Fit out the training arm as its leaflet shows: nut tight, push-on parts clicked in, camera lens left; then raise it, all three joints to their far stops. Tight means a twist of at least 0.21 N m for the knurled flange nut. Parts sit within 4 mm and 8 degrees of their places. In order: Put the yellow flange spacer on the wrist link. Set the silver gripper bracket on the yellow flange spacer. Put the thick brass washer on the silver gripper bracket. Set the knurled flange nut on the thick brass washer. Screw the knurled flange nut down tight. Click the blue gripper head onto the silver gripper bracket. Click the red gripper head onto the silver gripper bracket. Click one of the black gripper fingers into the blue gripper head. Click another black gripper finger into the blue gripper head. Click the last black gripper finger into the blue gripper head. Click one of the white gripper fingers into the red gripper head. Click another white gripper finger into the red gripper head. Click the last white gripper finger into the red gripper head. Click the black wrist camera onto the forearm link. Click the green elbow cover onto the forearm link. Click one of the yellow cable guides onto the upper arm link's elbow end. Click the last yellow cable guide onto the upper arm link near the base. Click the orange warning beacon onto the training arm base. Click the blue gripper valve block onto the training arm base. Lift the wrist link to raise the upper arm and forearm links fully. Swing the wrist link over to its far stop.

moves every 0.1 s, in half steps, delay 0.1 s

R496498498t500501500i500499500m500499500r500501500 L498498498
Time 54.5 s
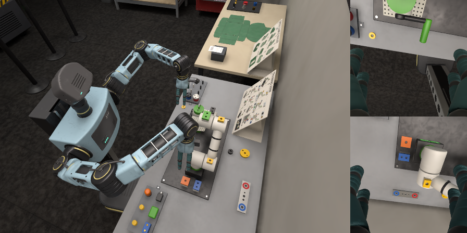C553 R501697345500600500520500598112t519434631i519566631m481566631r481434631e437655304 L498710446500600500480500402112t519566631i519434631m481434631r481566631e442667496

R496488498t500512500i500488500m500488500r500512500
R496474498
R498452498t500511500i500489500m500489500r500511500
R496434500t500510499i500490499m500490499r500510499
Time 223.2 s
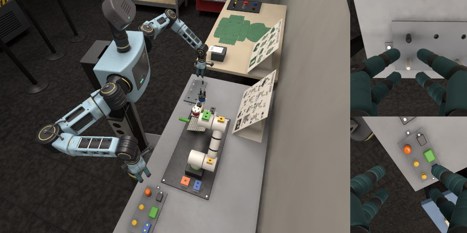C553 R449706330501600500562500421058t518463631i519537631m481537631r481463631e374657345 L534763547500600500464500407021t519518631i519481631m481482631r481518631e478660569

L500586500
L498574500
L498556500
L498532500
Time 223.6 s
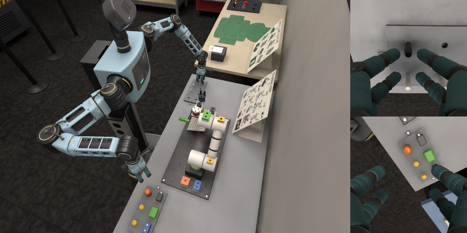C553 R450706330500600500562500421058t518463631i519537631m481537631r481463631e374657345 L534777547499600500464500407021t519518631i519481631m481482631r481518631e485665564

hold
hold
Lt500496500i500504500m500505500r500495500
hold
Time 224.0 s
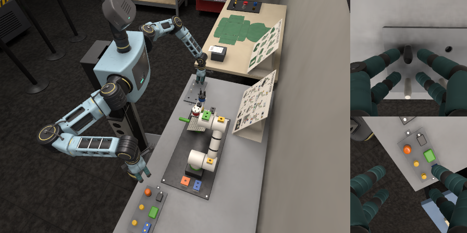C553 R449706330500600500562500421058t518463631i519537631m481537631r481463631e374657345 L534780547500600500464500407021t519518631i519481631m481482631r481518631e486668563

Lt500496500i500504500m500505500
Lt500496500i500504500m500505500r500495500
Lt500496500i500504500m500505500r500495500
Lt500496500i500504500m500505500r500495500
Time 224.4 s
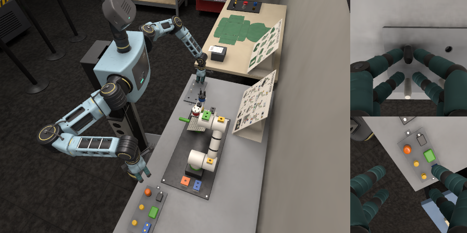C553 R449706330500600500562500421058t518463631i519537631m481537631r481463631e374657345 L534780547500600500464500407011t519513631i519486631m481487631r481513631e486668563

Lt500501500i500499500m500505500r500495500
Lt500501500m500505500r500495500
Lm500505500r500495500
Lt500496499i500506498m500503498r500497498
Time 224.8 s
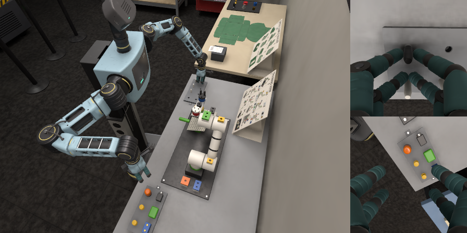C553 R449706330500600500562500421058t518463631i519537631m481537631r481463631e374657345 L534780547500600500464500407012t519513631i519485631m481493631r481507631e486667563

Lt500493498i500511497m500508496r500493496
Lt500490496i500515494m500512493r500488493
Lm500511494r500489494
Li500513495
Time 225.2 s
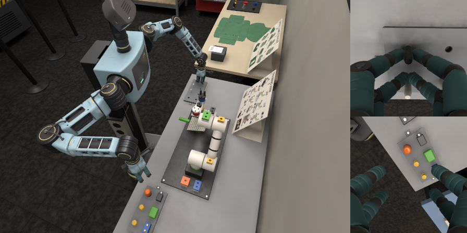C553 R449706330500600500562500421058t518463631i519537631m481537631r481463631e374657345 L534780547500600500464500407007t519511631i519488631m481494630r481506630e486668563

hold
hold
L498484500
L498466500
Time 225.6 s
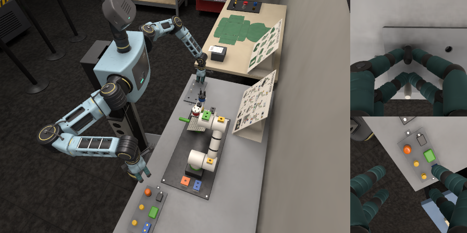C553 R449706330500600500562500421058t518463631i519537631m481537631r481463631e374657345 L534780547500600500464500407007t519511630i519488631m481494630r481506630e486668563

L498442498498506500500
L499424490498516500500
L499402474500528500500
L500390456500538500500
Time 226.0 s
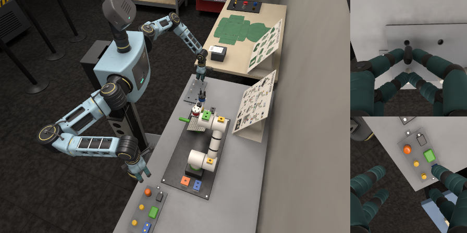C553 R449706330500600500562500421058t518463631i519537631m481537631r481463631e374657345 L534770546500600500460500409007t519511630i519488631m481494630r481506630e483664566

L500388438500546500500
L500392428500548500500
L498400422500550502500
L497406420500550502500
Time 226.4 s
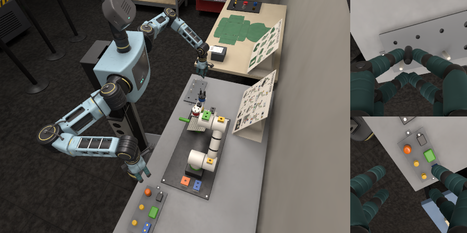C553 R449706330500600500562500421058t518463631i519537631m481537631r481463631e374657345 L534752536501600500438500422007t519511630i519488631m481494630r481506630e477658570

L495412420500550502500
L495414418500550502500
L495418418500550502500
L493422417500550502500e533482486
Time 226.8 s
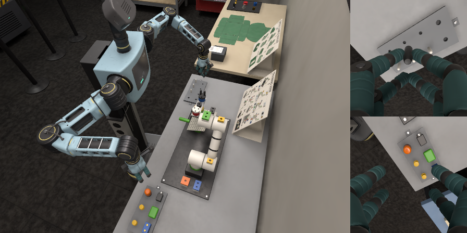C553 R449706330500600500562500421058t518463631i519537631m481537631r481463631e374657345 L534737523500600500418500443007t519511630i519488631m481494630r481506630e478656569

L493422417500550500500e533484482
L491424415500550500500e539484478
L491426415498550502500
L489428413498548502500
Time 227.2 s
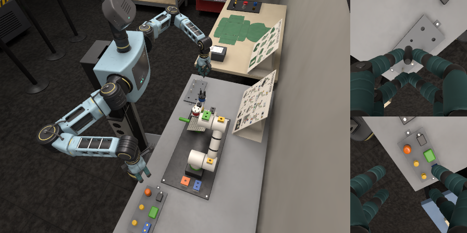C553 R449706330500600500562500421058t518463631i519537631m481537631r481463631e374657345 L533726511500600500406500465007t519511630i519488631m481494630r481506630e484654567

L489430409500548502500
L487432405500548500500
L488436399500550500500
L488440393500550500500e566474434
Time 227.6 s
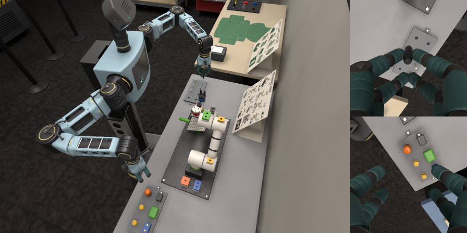C553 R449706330500600500562500421058t518463631i519537631m481537631r481463631e374657345 L531712493500600500400500496007t519511630i519488631m481494630r481506630e492651560

L487452383500548500500t500493497i500514494
L487466379498546500500
L490486387498540502500
L493502407498532502500
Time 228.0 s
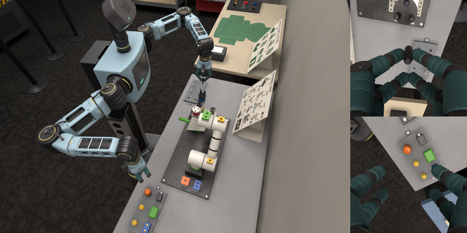C553 R449706330500600500562500421058t518463631i519537631m481537631r481463631e374657345 L530705474500600501403500524007t519511630i519488631m481494630r481506630e504648548

L495508442498520500500
hold
L498502494
hold
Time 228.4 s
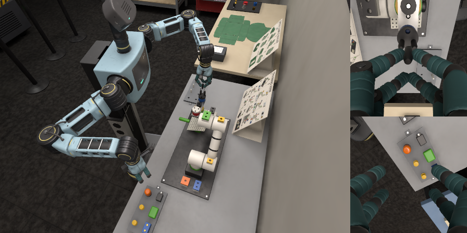C553 R449706329500600500562500421058t518463631i519537631m481537631r481463631e374657345 L529706464499600500406499535007t519511630i519488631m481494630r481506630e510648538

hold
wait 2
L498500502
L498500504
L498500506
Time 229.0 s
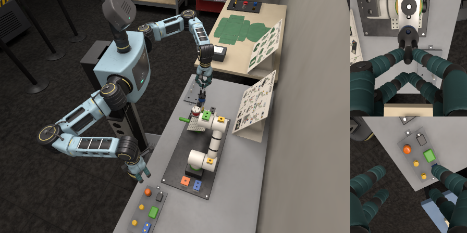C553 R449706330500600500562500421058t518463631i519537631m481537631r481463631e374657345 L529706463499600500406500535007t519511630i519488631m481494630r481506630e510648538

hold
hold
hold
L494518492500500498500
L493536484498500496500
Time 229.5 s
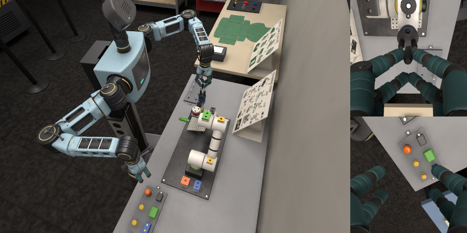C553 R449706330500600500562500421058t518463631i519537631m481537631r481463631e374657345 L529706464499600500406500535007t519511630i519488631m481494630r481506630e510648538

L491552481498502494500
L493558486
L494552494498500496500
L496538498
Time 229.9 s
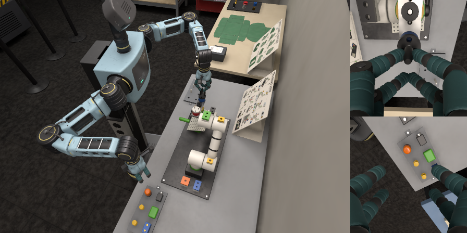C553 R449706330500600500562500421058t518463631i519537631m481537631r481463631e374657345 L529712461502600500407502536007t519511630i519488631m481494630r481506630e511651536

L498522502
hold
hold
L498500502
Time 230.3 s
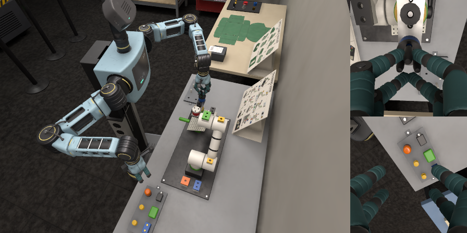C553 R449706330500600500562500421058t518463631i519537631m481537631r481463631e374658345 L528718461503600499407503535007t519511630i519488631m481494630r481506630e511653535

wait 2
Lt500487494i500523488m500519489r500481489
L498500502t500479489i500533478m500529480r500471480
L498502502t500477488i500535476m500531477r500469477
L498506502
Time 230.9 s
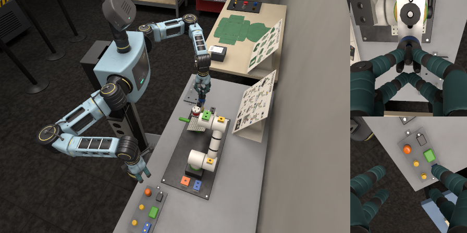C553 R449706330500600500562500421058t518463631i519537631m481537631r481463631e374657345 L528719461503600499407503535005t519510630i519489630m481495630r481505630e511653536

L498510502
L498512502
L498512502
L498512502
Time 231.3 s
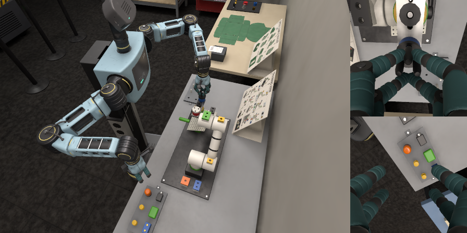C553 R449706330500600500562500421058t518463631i519537631m481537631r481463631e374657345 L528720460503600499407503535005t519510630i519489630m481495630r481505629e511654535

L498512502
L498512502
L498512502
L498516502
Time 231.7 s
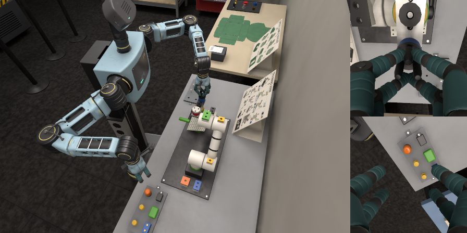C553 R449706330500600500562500421058t518463631i519537631m481537631r481463631e374657345 L528722461503600499407503535005t519510630i519489630m481495630r481505629e511655535

L498516502
hold
hold
L498508502t500483492i500527484m500524485r500476485
L498504502t500494498i500510496m500509496r500491496
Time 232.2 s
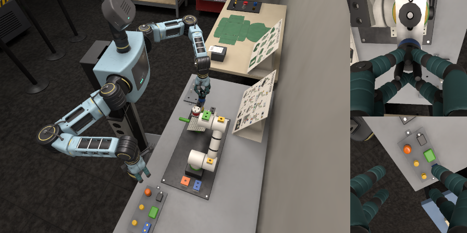C553 R449706330501600500562500421058t518463631i519537631m481537631r481463631e374657345 L528722461503600498407504535005t519510630i519489630m481495630r481505629e511655535

Lt500501500i500499500m500499500r500501500
L498504502t500503500i500497500m500497500r500503500
Lt500505500i500496500m500495500r500505500
Lt500508500i500493500m500490500r500510500
